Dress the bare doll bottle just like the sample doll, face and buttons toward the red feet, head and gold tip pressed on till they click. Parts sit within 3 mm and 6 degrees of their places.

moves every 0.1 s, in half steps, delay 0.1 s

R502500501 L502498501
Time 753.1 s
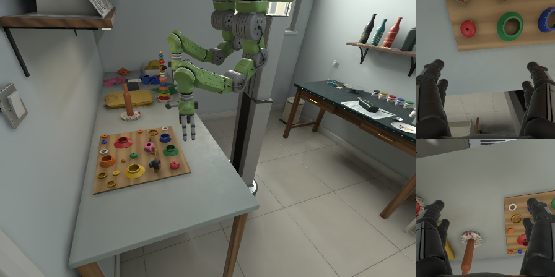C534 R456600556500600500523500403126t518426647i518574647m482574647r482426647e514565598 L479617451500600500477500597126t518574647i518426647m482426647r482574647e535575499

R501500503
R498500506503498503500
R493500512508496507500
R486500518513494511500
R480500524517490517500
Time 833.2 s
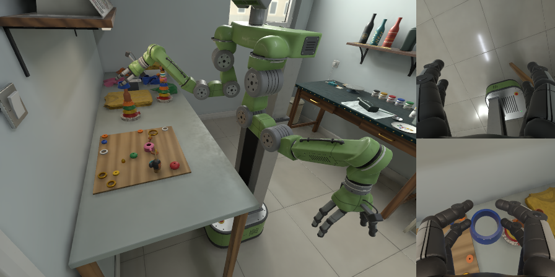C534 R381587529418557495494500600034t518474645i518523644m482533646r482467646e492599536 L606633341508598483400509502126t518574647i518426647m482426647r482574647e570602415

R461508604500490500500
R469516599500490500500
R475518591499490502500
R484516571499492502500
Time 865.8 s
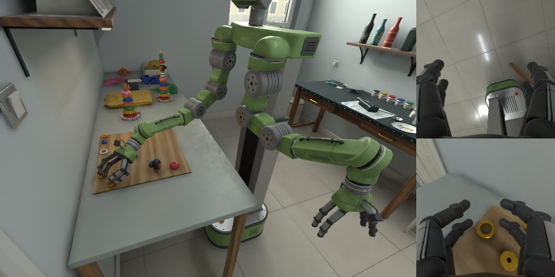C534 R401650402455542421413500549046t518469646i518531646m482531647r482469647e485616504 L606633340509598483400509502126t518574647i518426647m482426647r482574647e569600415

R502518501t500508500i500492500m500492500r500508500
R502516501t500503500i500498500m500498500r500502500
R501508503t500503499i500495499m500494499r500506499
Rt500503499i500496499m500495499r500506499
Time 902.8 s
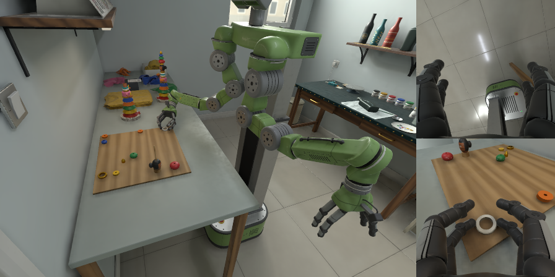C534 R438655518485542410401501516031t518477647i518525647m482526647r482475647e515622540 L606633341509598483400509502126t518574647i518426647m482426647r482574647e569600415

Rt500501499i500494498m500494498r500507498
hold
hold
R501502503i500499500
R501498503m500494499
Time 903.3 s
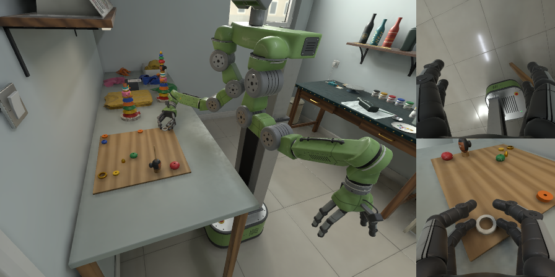C534 R438655518485542411401500516024t518479646i518519645m482526646r482476647e515622540 L606633341509598483400509502126t518574647i518426647m482426647r482574647e569600415

R501492503
R501484503
R499478502
R500472500
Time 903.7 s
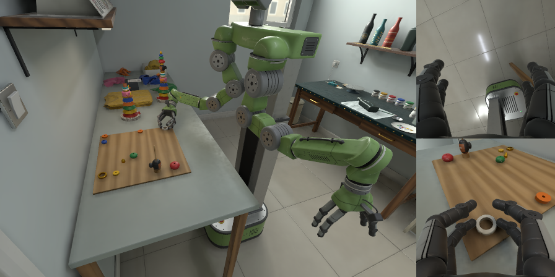C534 R438653519485542411401501516023t518479646i518518645m482526647r482476647e515621540 L606633341509598483400509502126t518574647i518426647m482426647r482574647e569600415

R500472500
R502482501500500500500
hold
hold
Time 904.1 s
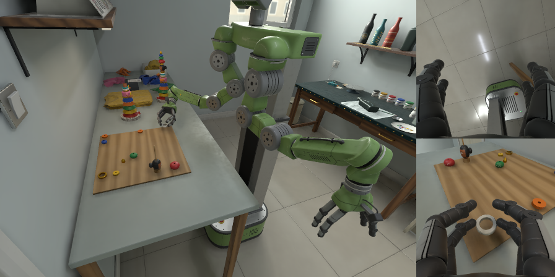C534 R438648518485543411401500517023t518479646i518518645m482526647r482476647e516619540 L606633341509598483400509502126t518574647i518426647m482426647r482574647e569600415

R499500502
hold
hold
hold
R499500502
hold
hold
hold
R501500503
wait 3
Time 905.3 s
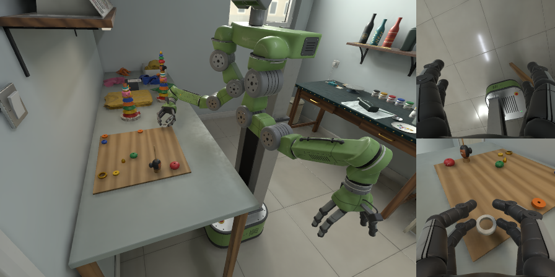C534 R438648519485543411401500517023t518479646i518518645m482526647r482476647e515619540 L606633341509598483400509502126t518574647i518426647m482426647r482574647e569600415

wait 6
R489488508500502500500
R478474515500504500500
R461454525499508502500
R448438533499510502500
R439428540499512502500
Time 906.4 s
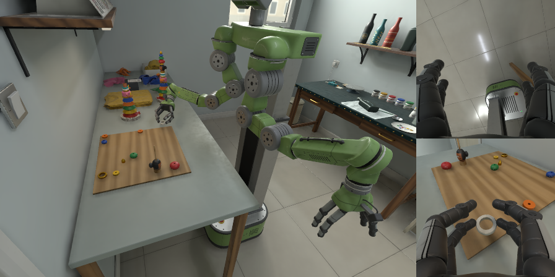C534 R433643521482542411402500520023t518479646i518518645m482526647r482476647e512618542 L606633341509598483400509502126t518574647i518426647m482426647r482574647e569600415

R436424542498514499500
R436422542498514499500
R436420542499512502500
R433420543499514502500
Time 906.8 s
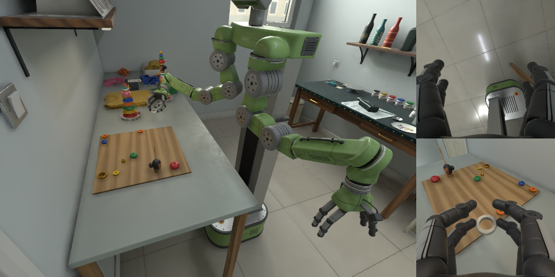C534 R419627530475542413404501528023t518479646i518518645m482526647r482476647e502613548 L606633341509598483400509502126t518574647i518426647m482426647r482574647e569600415

R433422543499514502500
R435422544499514502500
R434424546499512502500
R430428548500510500500
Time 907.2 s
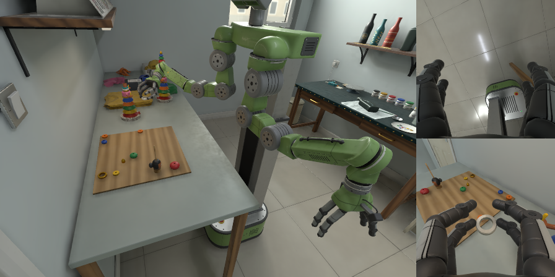C534 R407613538468541415406500535023t518479646i518518645m482526647r482476647e490605555 L606633341509598483400509502126t518574647i518426647m482426647r482574647e569600415

R428434552502508501500
R425442554502506501500
R423454558503504499500
R422474560
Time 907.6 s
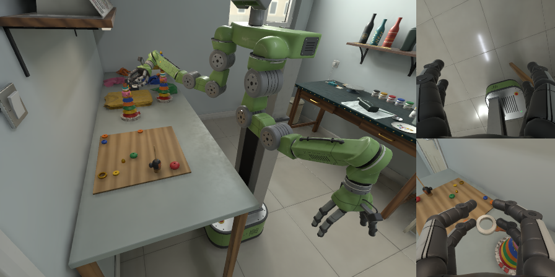C534 R389596549463541416409500540023t518479646i518518645m482526647r482476647e476593564 L606633341509598483400509502126t518574647i518426647m482426647r482574647e569600415

R424492556
R442504543
R463510530504504502500
R483510514
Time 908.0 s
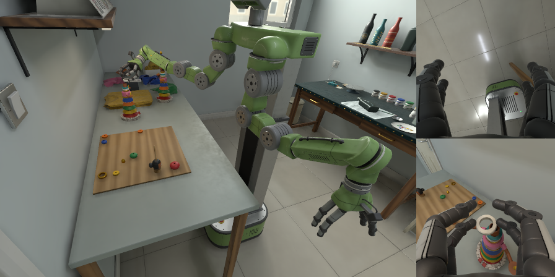C534 R374593560464542417408501540023t518479646i518518645m482526647r482476647e462580573 L606633341509598483400509502126t518574647i518426647m482426647r482574647e569600415

hold
R503500499
hold
R502500501
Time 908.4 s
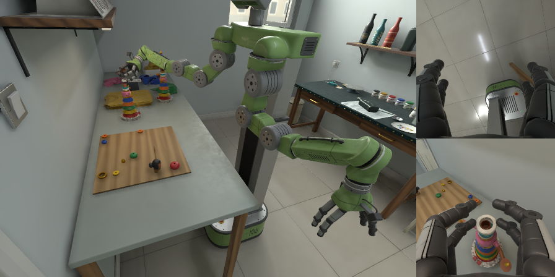C534 R371594562462543418409500542023t518479646i518518645m482526647r482476647e460580574 L606633341509598483400509502126t518574647i518426647m482426647r482574647e569600415

hold
hold
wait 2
R499504493
R498510487
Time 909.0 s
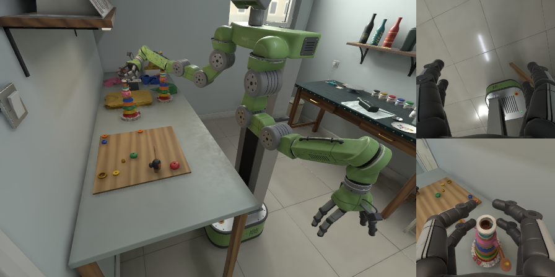C534 R371595562462543418409500542023t518479646i518518645m482526647r482476647e460580574 L606633341509598483400509502126t518574647i518426647m482426647r482574647e569600415

R500512488
R501510494
R501510498
R503512499
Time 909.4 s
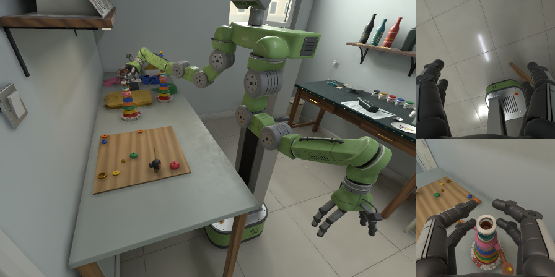C534 R371598560462543418409500542023t518479646i518518645m482526647r482476647e460582573 L606633341509598483400509502126t518574647i518426647m482426647r482574647e569600415

R503516499
R503518499
R502518501t500497500i500504500m500497499r500502499
R502514501t500492501i500510501m500503500r500496500
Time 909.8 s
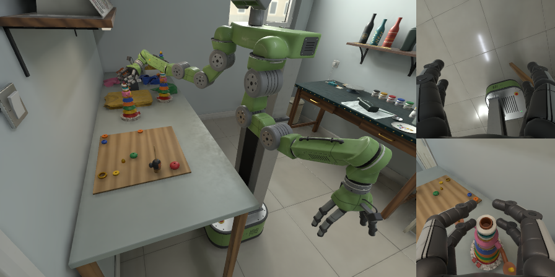C534 R371601560462543418409500542023t518479646i518518645m482526647r482476647e460583573 L606633341509598483400509502126t518574647i518426647m482426647r482574647e569600415

R502508501t500489501i500514501m500507500r500492500
Rt500491501m500508500r500492500
Rm500506500
Rm500502500
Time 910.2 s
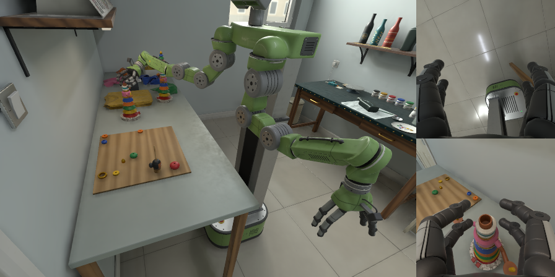C534 R371603560462543418409500542047t518468647i518531646m482532647r482468647e460584573 L606633341509598483400509502126t518574647i518426647m482426647r482574647e569600415

Rt500499500r500499500
hold
R504498500
R505496498
hold
R503498499
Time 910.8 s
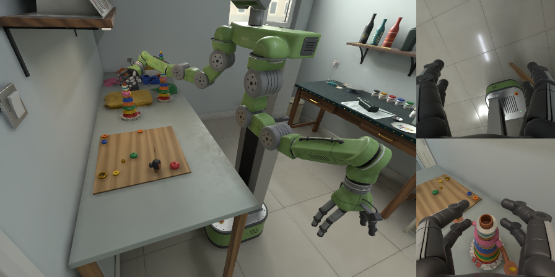C534 R371603560462543418409500542050t518467647i518532646m482533647r482467647e461585573 L606633341509598483400509502126t518574647i518426647m482426647r482574647e569600415

hold
hold
R504482505
R508462507
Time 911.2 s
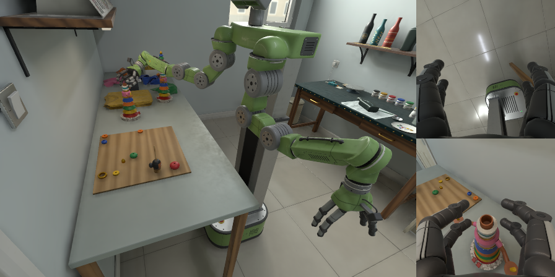C534 R371603560462543418409500542050t518467647i518532646m482533647r482467647e461585573 L606633341509598483400509502126t518574647i518426647m482426647r482574647e569600415

R511444501500504500500
R516436488500508500500t500502500i500499500m500498500r500502500
R520442454500514500500t500504499i500495499m500495499r500505499
R525458420499522502500t500502500i500499500m500498500r500502500
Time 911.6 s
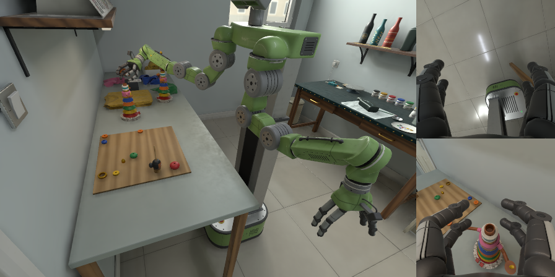C534 R373591559458543420411500546049t518468647i518532646m482532647r482467647e463582572 L606633341509598483400509502126t518574647i518426647m482426647r482574647e569600415

R529482397497522501500t500503499i500495499m500495499r500505499
R530502391498520499500t500499501i500501501m500501501r500499501
R531514389500518500500t500499500
R530520391499516502500
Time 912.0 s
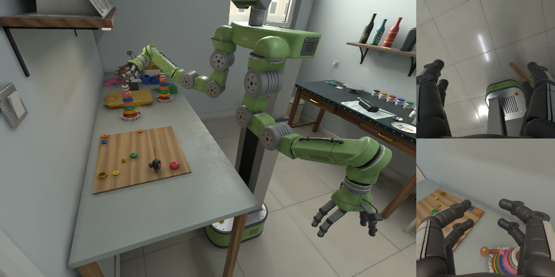C534 R378589538446543428420500560044t518470646i518529646m482529646r482470646e475593558 L606633341509598483400509501126t518574647i518426647m482426647r482574647e569601415

R530522391497514501500i500501500m500501500r500499500
R529522393498516499500
R527524392500516500500
R526526391499514502500
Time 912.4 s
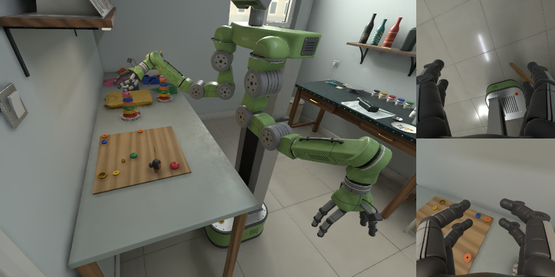C534 R384593514437543435428500570046t518469646i518531647m482531647r482469647e488603545 L606633341509598483400509502126t518574647i518426647m482426647r482574647e569600415

R523530392497514501500
R519534394498512499500
R515538397500512500500
R511540397500512500500
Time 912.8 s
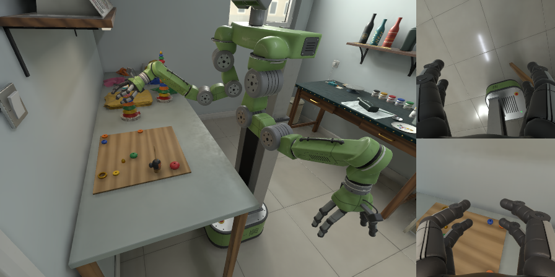C534 R388600491431542442436500577046t518469646i518531647m482531647r482469647e498609536 L606633341509598483400509502126t518574647i518426647m482426647r482574647e569600415

R508546397500510500500
R506548398499508502500
R504552402499506502500
R501554402500506500500
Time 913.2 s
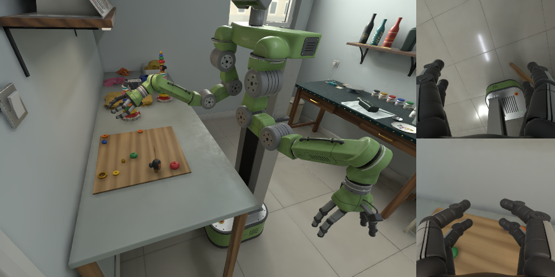C534 R389610469426542447441500581046t518469646i518531647m482531647r482469647e501613530 L606633341509598483400509502126t518574647i518426647m482426647r482574647e569600415

R496558402500506500500
R495560406
R494562408498504499500
R495560406498506499500
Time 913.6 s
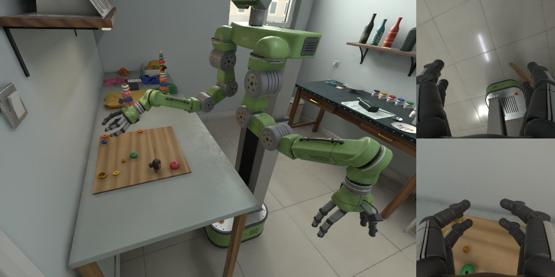C534 R389622448425542450444500583046t518469646i518531647m482531647r482469647e498614523 L606633340509598483400509502126t518574647i518426647m482426647r482574647e569600415

R495560406
R494560408500504500500
R493558412500504500500
R495552417500504500500
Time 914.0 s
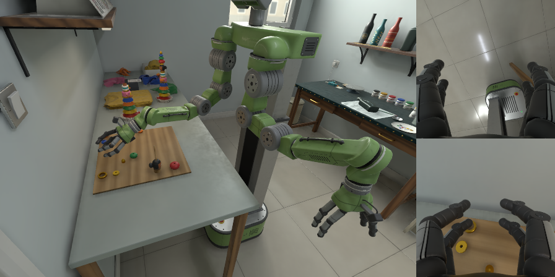C534 R387635427423542452447500585046t518469646i518531647m482531647r482469647e492615512 L606633340509598483400509502126t518574647i518426647m482426647r482574647e569600415

R495540438
R496526461500502500500
R497514485
hold
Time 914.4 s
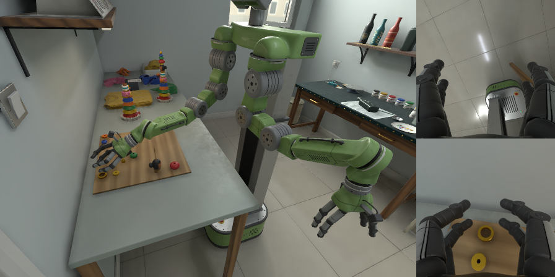C534 R386642415422542454449500586046t518469646i518531647m482531647r482469647e488613501 L606633340509598483400509502126t518574647i518426647m482426647r482574647e569600415

R500500504
hold
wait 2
R498498504
R497498505
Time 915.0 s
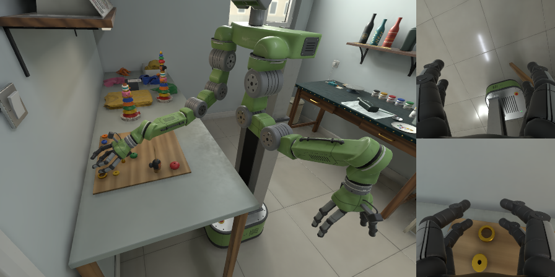C534 R386643414422542454449500586046t518469646i518531647m482531647r482469647e487613501 L606633340509598483400509502126t518574647i518426647m482426647r482574647e569600415

hold
hold
hold
R502510501
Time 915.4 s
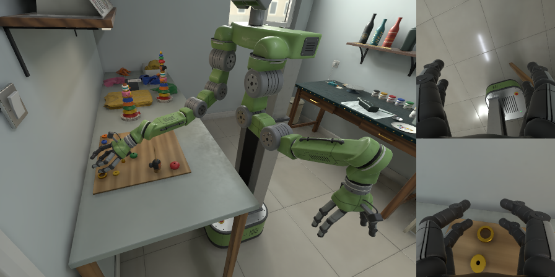C534 R386643415422542454449500586046t518469646i518531647m482531647r482469647e487613501 L606633341509598483400509502126t518574647i518426647m482426647r482574647e569600415

R504522502
R504534502
R502542501498502499500
R502536501
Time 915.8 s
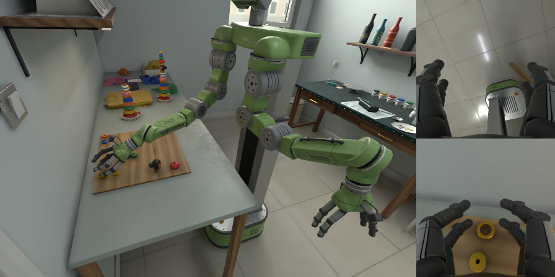C534 R386649415422542454449500586046t518469646i518531647m482531647r482469647e487614501 L606633340509598483400509502126t518574647i518426647m482426647r482574647e569600415

R502526501500500500500t500502500i500497500m500497500r500503500
R501518503t500508500i500492500m500491500r500509500
R503516504t500503501i500498500m500498500r500502500
R501508503t500503500i500494499m500494499r500506499
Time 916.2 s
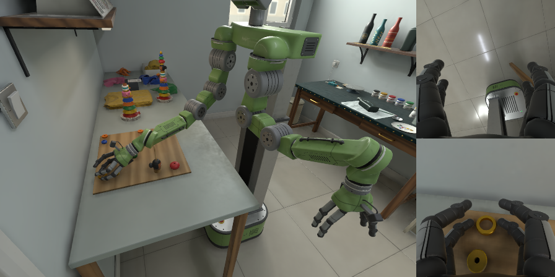C534 R386654415422542454449500586038t518473646i518527647m482526647r482473647e486615500 L606633340509598483400509502126t518574647i518426647m482426647r482574647e569600415

R501502503t500502499i500495498m500495498r500505498
Rt500504499i500494499m500493499r500506499
Rm500494499r500506499
hold
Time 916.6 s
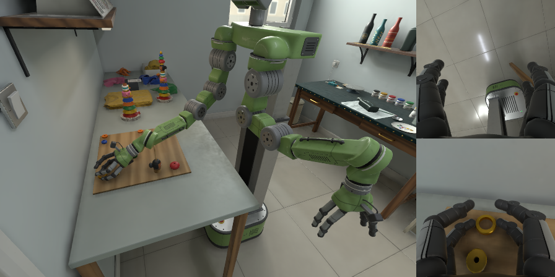C534 R386655415422542454449500586030t518476646i518522645m482525646r482475646e486616500 L606633341509598483400509502126t518574647i518426647m482426647r482574647e569600415

hold
R501496503
R501492503
R501482503
R501474503
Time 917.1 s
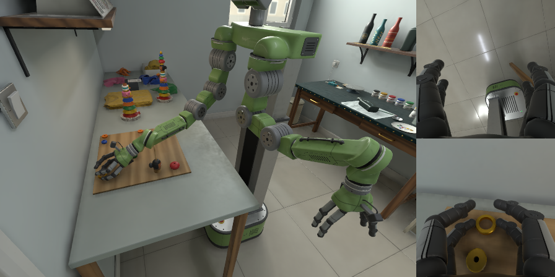C534 R386655415422542454449500586027t518477646i518520645m482525646r482475646e486616500 L606633340509598483400509502126t518574647i518426647m482426647r482574647e569600415

R501470503
R501470503
R502480501
hold
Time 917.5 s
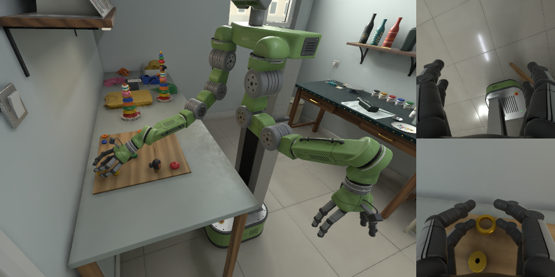C534 R386649415422542454449500586027t518477646i518520645m482525646r482475646e487614500 L606633341509598483400509502126t518574647i518426647m482426647r482574647e569600415

R501498503
hold
hold
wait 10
R500492516
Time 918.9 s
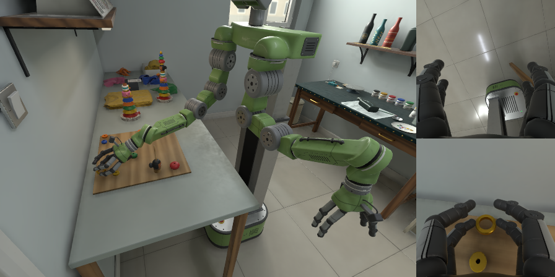C534 R386648415422542454449500586027t518477646i518520645m482525646r482475646e487614500 L606633340509598483400509502126t518574647i518426647m482426647r482574647e569600415

R497482535
R494472561
R494462581
R493456596
